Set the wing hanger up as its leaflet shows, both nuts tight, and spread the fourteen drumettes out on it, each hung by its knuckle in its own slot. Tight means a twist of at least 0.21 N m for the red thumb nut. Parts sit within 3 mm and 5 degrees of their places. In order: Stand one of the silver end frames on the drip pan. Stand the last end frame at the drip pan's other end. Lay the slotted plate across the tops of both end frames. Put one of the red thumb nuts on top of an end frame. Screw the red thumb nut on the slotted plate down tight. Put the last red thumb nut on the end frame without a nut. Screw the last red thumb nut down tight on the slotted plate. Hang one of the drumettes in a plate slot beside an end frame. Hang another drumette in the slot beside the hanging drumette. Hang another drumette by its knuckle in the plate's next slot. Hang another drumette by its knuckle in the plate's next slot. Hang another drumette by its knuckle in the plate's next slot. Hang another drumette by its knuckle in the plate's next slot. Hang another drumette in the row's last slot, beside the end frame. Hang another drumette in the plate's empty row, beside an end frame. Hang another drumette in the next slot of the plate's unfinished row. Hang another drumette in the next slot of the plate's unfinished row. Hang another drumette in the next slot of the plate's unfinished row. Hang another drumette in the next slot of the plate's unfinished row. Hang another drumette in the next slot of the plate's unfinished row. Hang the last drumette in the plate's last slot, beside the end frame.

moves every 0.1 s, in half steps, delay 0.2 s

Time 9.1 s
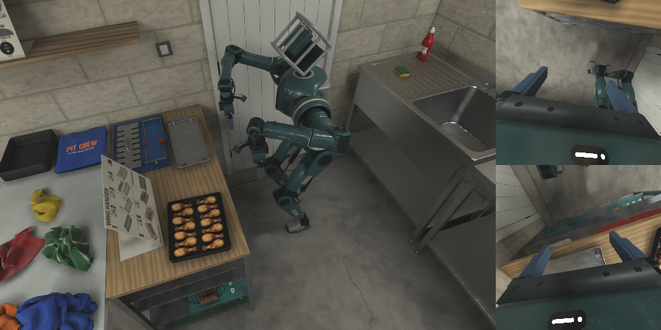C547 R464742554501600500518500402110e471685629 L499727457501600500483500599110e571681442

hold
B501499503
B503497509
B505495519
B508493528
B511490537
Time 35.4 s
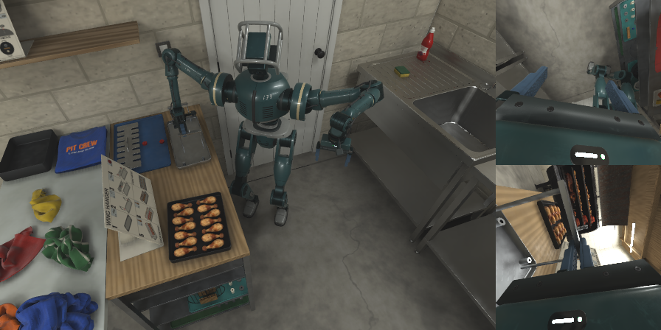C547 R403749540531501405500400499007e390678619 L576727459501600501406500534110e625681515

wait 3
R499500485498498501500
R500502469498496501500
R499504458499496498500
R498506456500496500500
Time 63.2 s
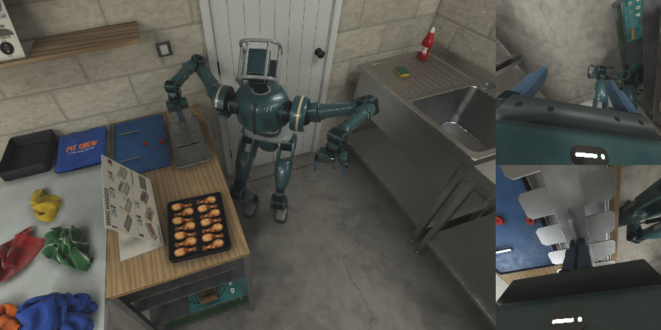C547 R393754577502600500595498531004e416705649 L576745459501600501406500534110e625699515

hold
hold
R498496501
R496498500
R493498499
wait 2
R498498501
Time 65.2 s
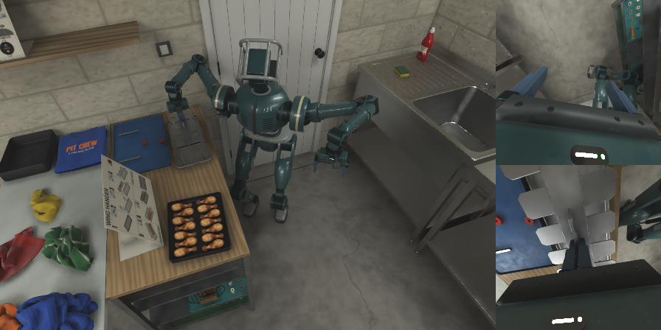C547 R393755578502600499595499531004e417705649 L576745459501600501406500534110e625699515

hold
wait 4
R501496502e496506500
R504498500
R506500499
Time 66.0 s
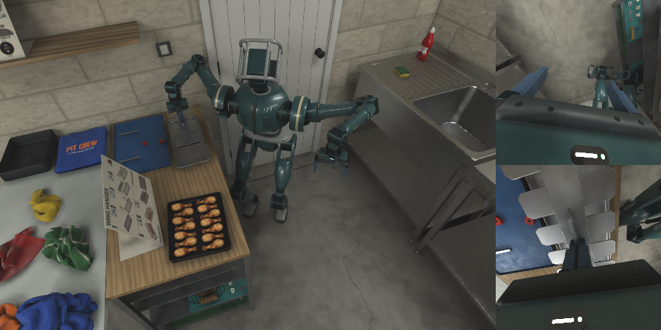C547 R393755578502600499595499531004e417706649 L576745459501600501406500534110e625699515

R505500497
R504502494
R505502493
R504502494
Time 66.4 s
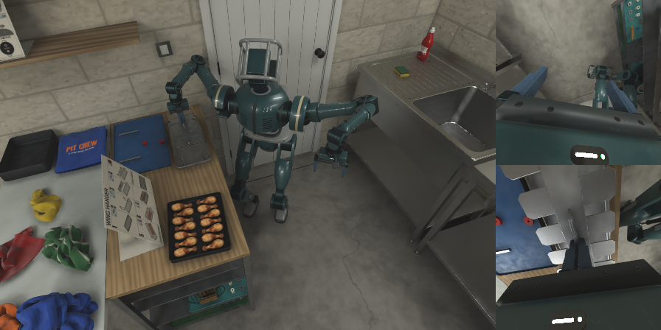C547 R394756577501600500595499531004e416706649 L576745459501600501406500534110e625699515

R504508495500500500526
hold
R502500499
hold
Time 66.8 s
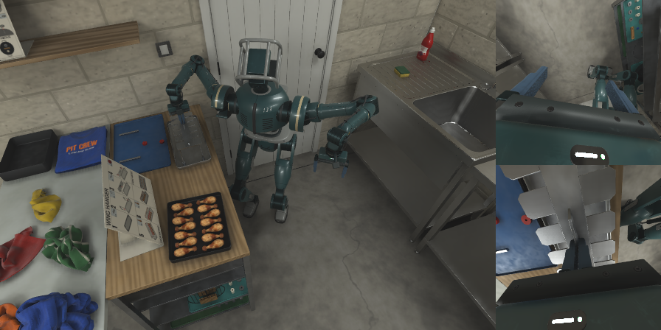C547 R394758576501600500595499531012e415706648 L576745459501600501406500534110e625699515

hold
hold
R500498500
R500482500
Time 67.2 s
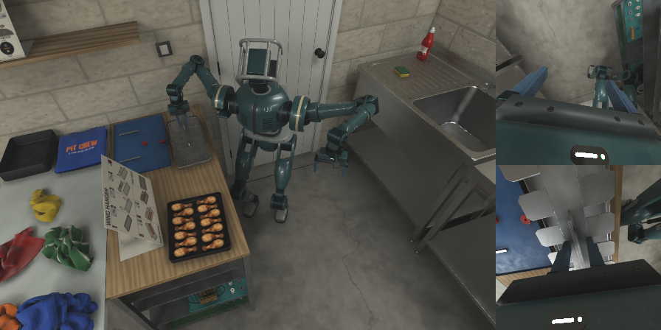C547 R394758576501600500595499531030e415706648 L576745459501600501406500534110e625699515

R500462500
R497442499500498500500
R486436498500496500512
R451464496502486499500e468502481
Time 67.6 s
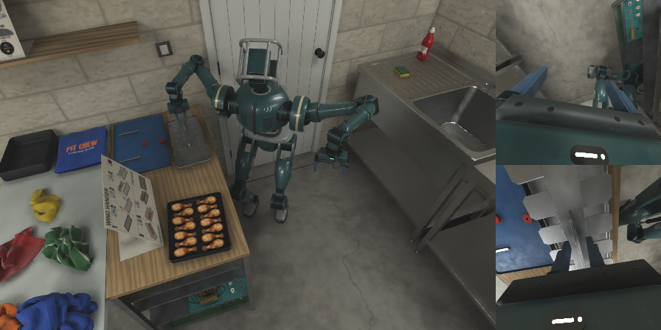C547 R394752576501600500595499531030e415704648 L576745459501600501406500534110e625699515

R413502493502474499500e451514474
R389530490500466500500e447520471
R383544491500464500500e450518469
R385554494501462502500e451522467
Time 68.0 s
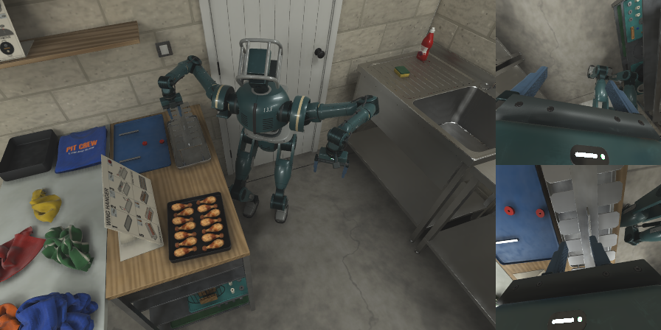C547 R381747574502600500590498544042e406706643 L576745459501600501406500534110e625699515

R385562496501462502500e453524466
R388566497499464503500e457522464
R392570499499464503500e458524461
R402570501500466504500
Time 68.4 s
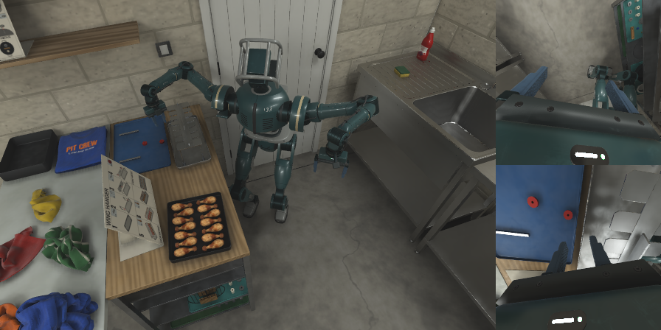C547 R357759573502600500575498567042e396711635 L576745459501600501406500534110e625699515

R411566503500468504500
R428558503501474502500
R441550503501478502500
R454538503501484502500
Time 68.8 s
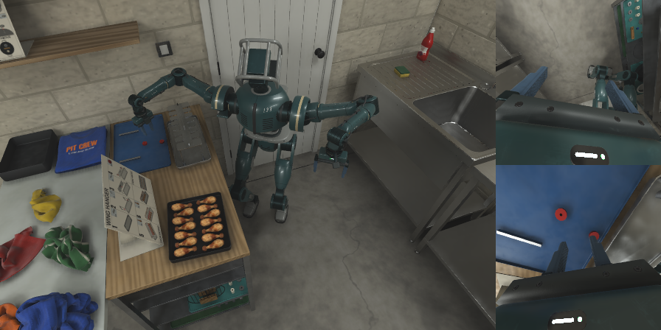C547 R337773573501600500557499582042e388716626 L576745459501600501406500534110e625699515

R468528503499488503500
R484514499
hold
R500500500
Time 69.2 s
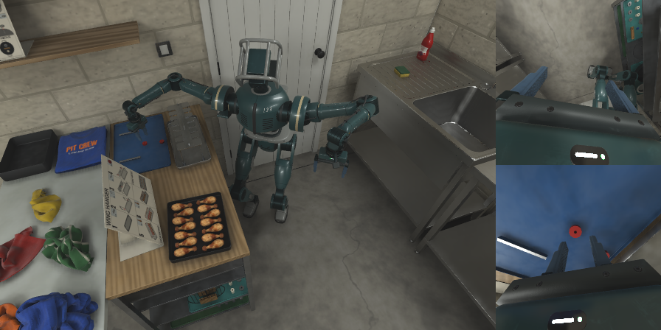C547 R328780574501600500547499588042e385718622 L576745459501600501406500534110e625699515

hold
hold
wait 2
R499520498
R499540498
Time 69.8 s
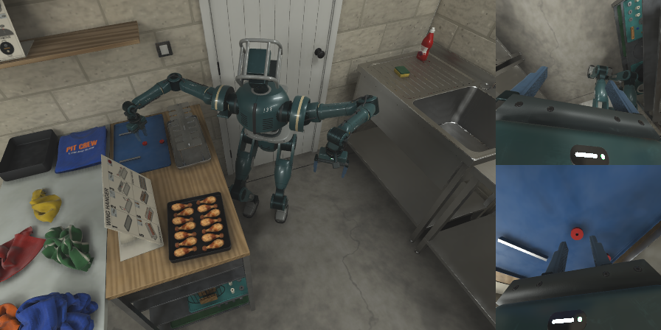C547 R328780574500600500547500588042e385718623 L576745459501600501406500534110e625699515

R499550498
R497546499
R499536498
R500526500
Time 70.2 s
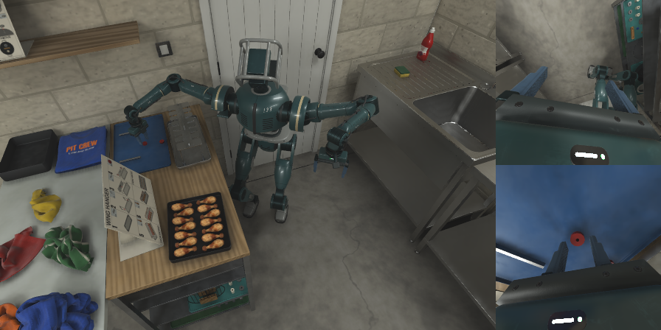C547 R328790573500600500547500588042e384719621 L576745459501600501406500534110e625699515

hold
R500504500
hold
R500500500
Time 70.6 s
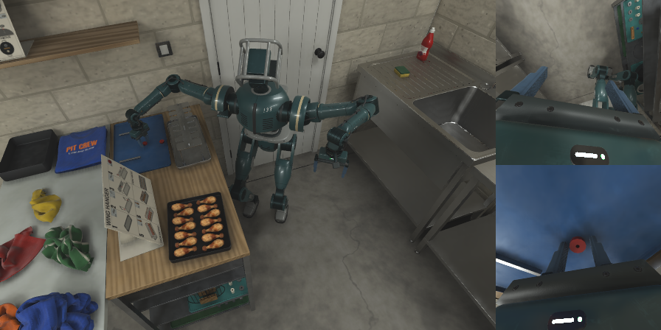C547 R328793573500600500547500588042e384719620 L576745459501600501406500534110e625699515

hold
hold
hold
R500500500500500500473
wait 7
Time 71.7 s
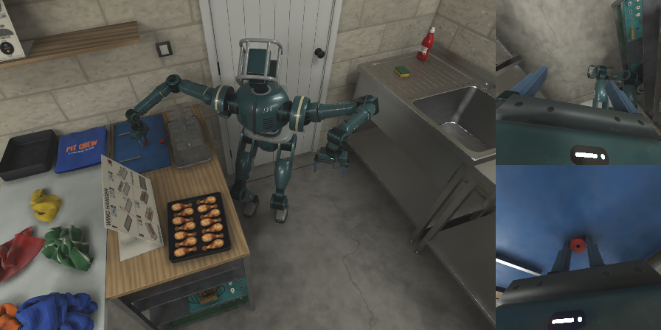C547 R328793573500600500547500588028e384719620 L576745459501600501406500534110e625699515

R500490500
R500474500
R500456500
R500444500
R500444500e504502507
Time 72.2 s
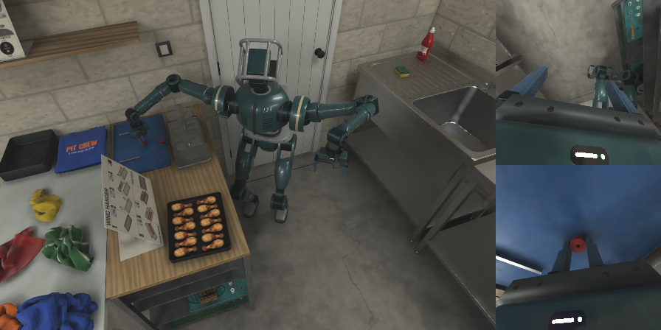C547 R328789573500600500547500588027e384718621 L576745459501600501406500534110e625699515

R500452500
R500468500
hold
R500498500
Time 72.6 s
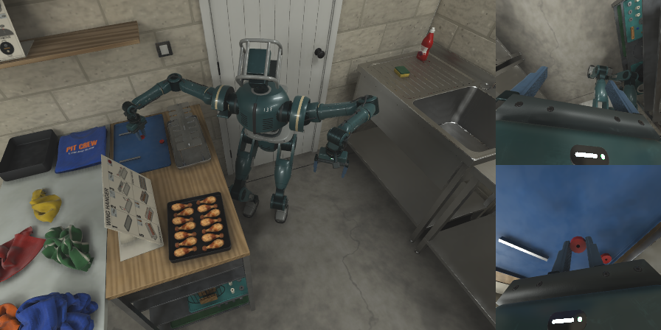C547 R328778573500600500547500588027e385718622 L576745459501600501406500534110e625699515

hold
hold
B501501500
B504505500
B507511500
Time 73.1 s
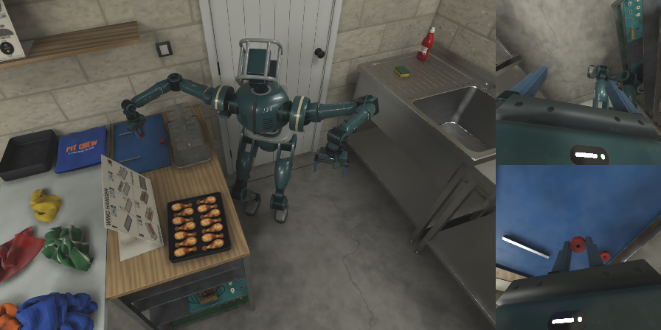C547 R328777573500600500547500588027e385718622 L576745459501600501406500534110e625699515

B511517501
B515522501
B519526501
B521530500
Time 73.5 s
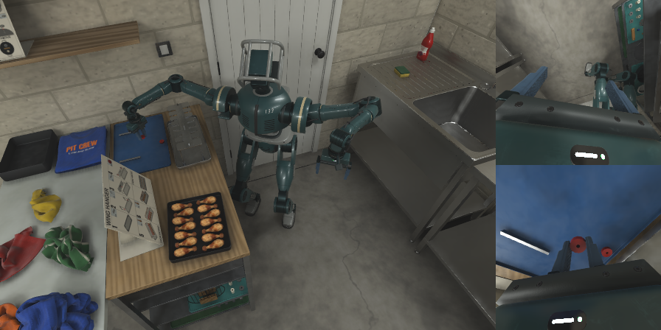C547 R332778568500600500547500588027e390718616 L580745455501600501406500534110e630699509

B523533500
B524535501
B525536501
B525536501
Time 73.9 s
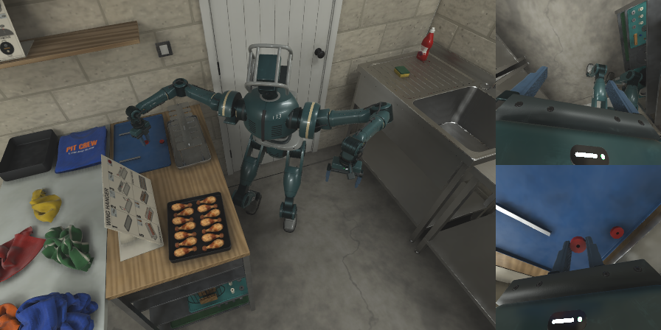C547 R341778555500600500547500588027e399718602 L589745441501600501406500534110e639699495

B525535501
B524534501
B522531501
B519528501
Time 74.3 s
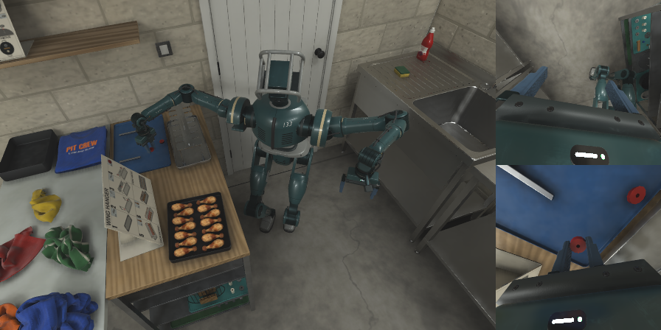C547 R352777538500600500547500588027e410718586 L600745426501600501406500534110e650699480

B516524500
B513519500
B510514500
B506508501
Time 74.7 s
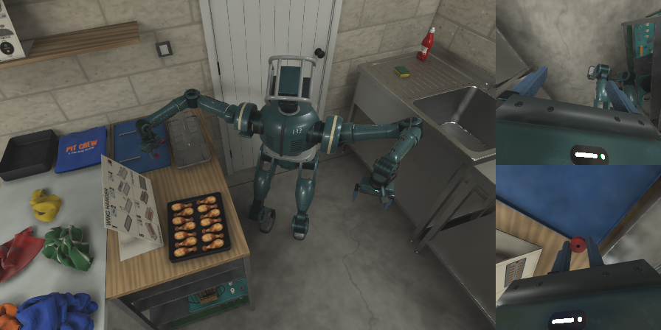C547 R360777527500600500547500588028e417718575 L609745415500600501406500534110e658699470

hold
hold
hold
hold
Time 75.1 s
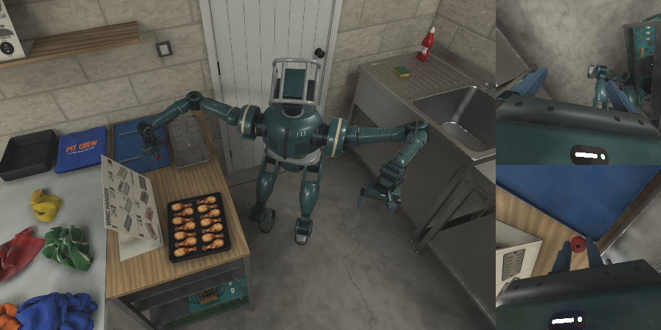C547 R362777523500600500546500589027e419718573 L611745412500600501406500533110e660699468

hold
hold
R500492513500488500500
R499484528500474500500
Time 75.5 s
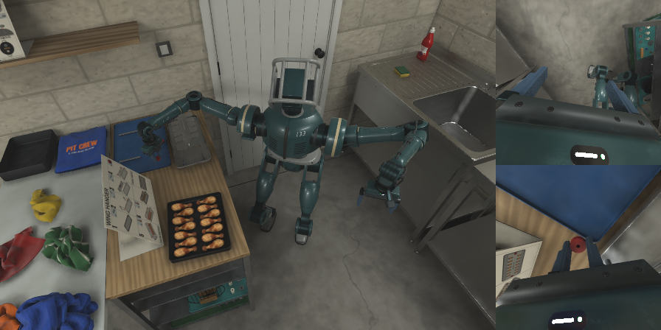C547 R362778524500600500546500589027e419718573 L611745412501600501406500533110e660699468

R500476543500464500500
R499472555500454500500
R501466567500442500500
R499462577500432500500
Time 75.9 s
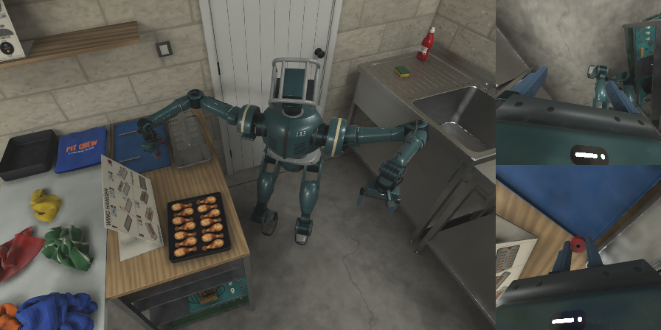C547 R362774530500600500527500596026e422716578 L611745412501600501406500533110e660699468

R501458585500424500500e530492536
R503456593500418500500
R504458595500416500500
R506458596500416500500
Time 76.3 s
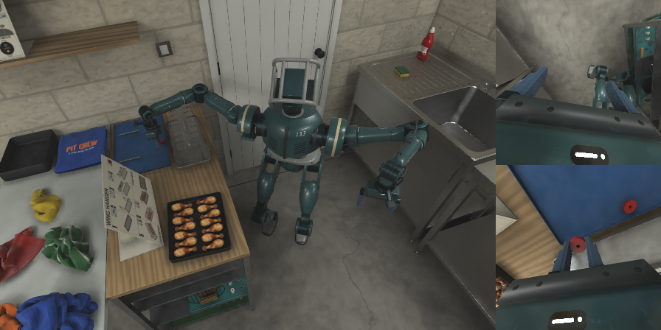C547 R362765547500600500476500597026e429713586 L611745412501600501406500533110e660699468

R509462597500416500500
R510464598500416500500e527502527
R512468597500414500500
R514472596500414500500
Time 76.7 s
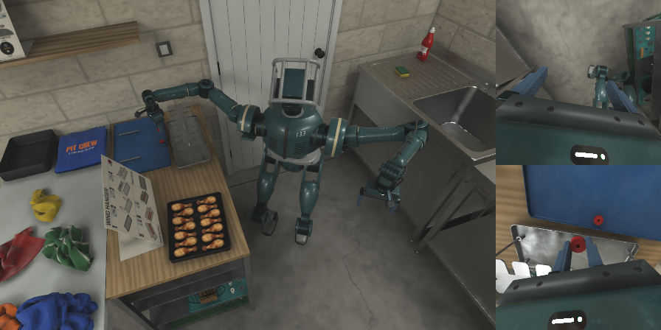C547 R364757568500600500424500565026e436712592 L611745412501600501406500533110e660699468

R519476598500416500500
R522478599500416500500
R524484600500416500500
R528490598501418502500
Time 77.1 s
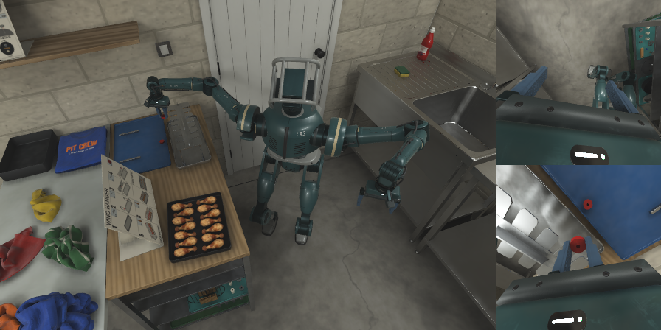C547 R367751589500600499400500508026e441711596 L611745412501600501406500533110e660699468

R530494590501426502500
R530498581502434499500
R528504567502444499500
R524506555500454500500
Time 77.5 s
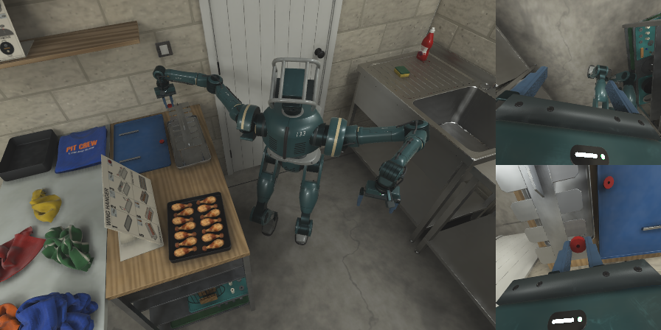C547 R373748610500600499412500453026e446711599 L611745412501600501406500533110e660699468

R519504542500466500500
R513502529500478500500
R506502515500488500500
hold
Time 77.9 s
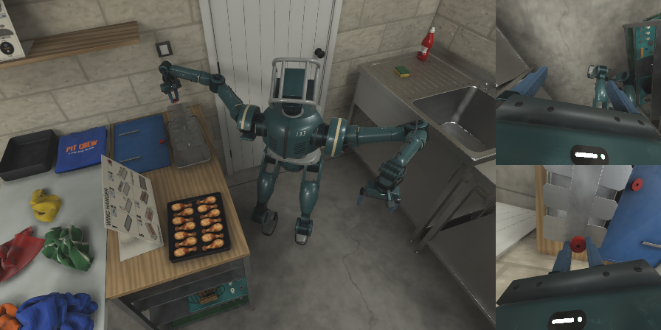C547 R378749621500600500430500428026e448711601 L611745412501600501406500533110e660699468

R500500500
hold
hold
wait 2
R500508500501500502500e503512505
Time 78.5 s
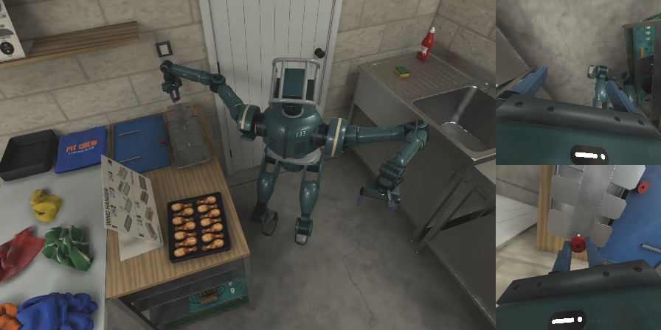C547 R378749622500600500433500426026e448711601 L611745412501600501406500533110e660699468

R500514500
R500516500501500502500
R500516500
R500514500
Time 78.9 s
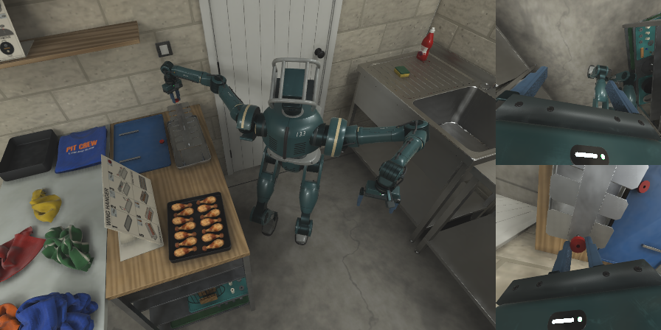C547 R378752622499600500433500426026e449713602 L611745412501600501406500533110e660699468

R500510500
R500508500
R500508500
hold
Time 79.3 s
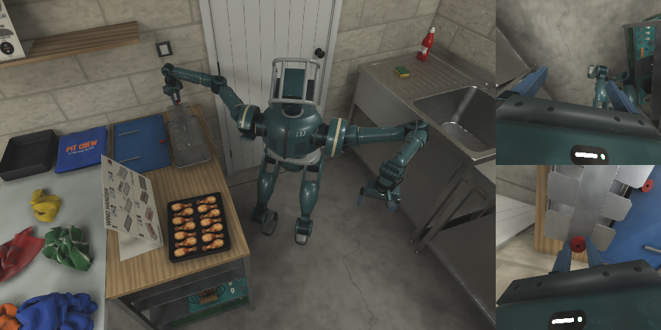C547 R378754622499600500433500426026e450714602 L611745412501600501406500533110e660699468

hold
hold
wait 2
R500500500
R502490499
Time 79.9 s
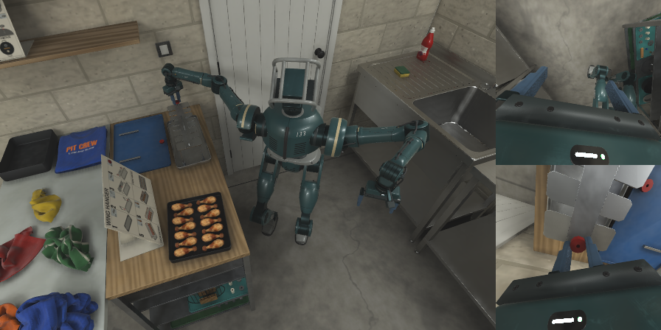C547 R378755622499600500433500426026e450715603 L611745412501600501406500533110e660699468

R500490500
R500494500
R500502500
R500506500
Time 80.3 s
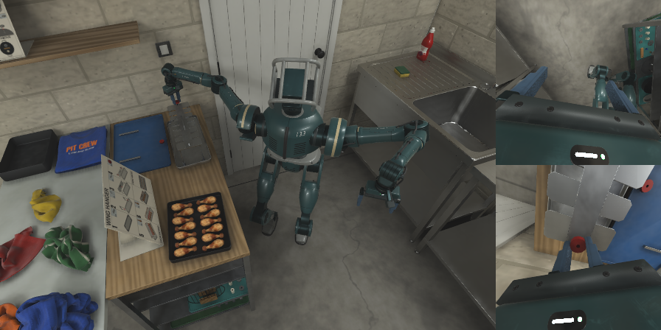C547 R378753622499600500433500426026e450714602 L611745412501600501406500533110e660699468

R500508500
R500508500
hold
hold
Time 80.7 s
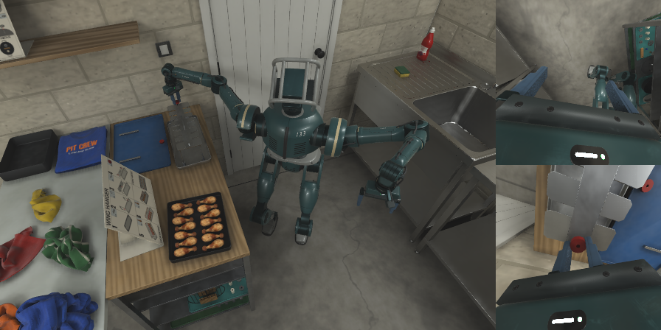C547 R378754622499600500433500426026e450714602 L611745412501600501406500533110e660699468

R500504500
hold
hold
hold
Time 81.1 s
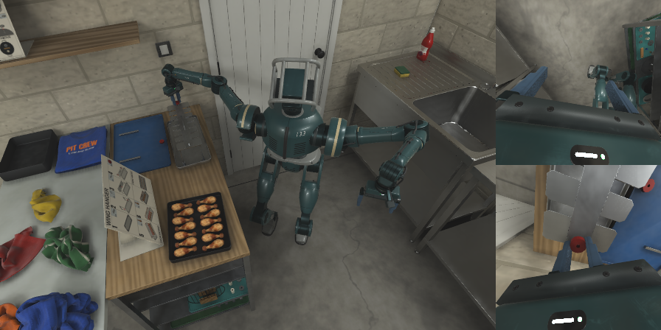C547 R378755622499600500433500426026e450715603 L611745412501600501406500533110e660699468

R500502500500516500500
R500504500500530500500
R500506500500536500500
R501506502500538500500
R501506502500538500500
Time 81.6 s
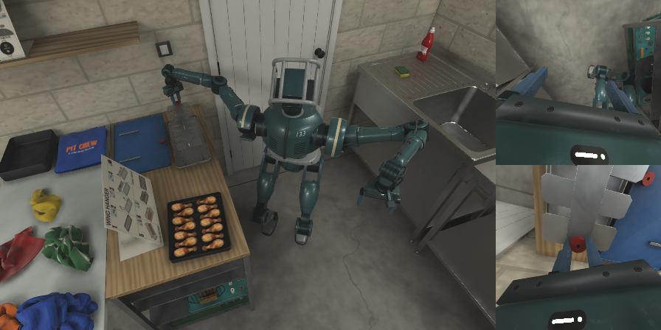C547 R378756622499600500423500436026e450715603 L611745412501600501406500533110e660699468

R500506500500542500500
R500504500500564500500
R500504500497590499500e500506500
R500504500497602499500
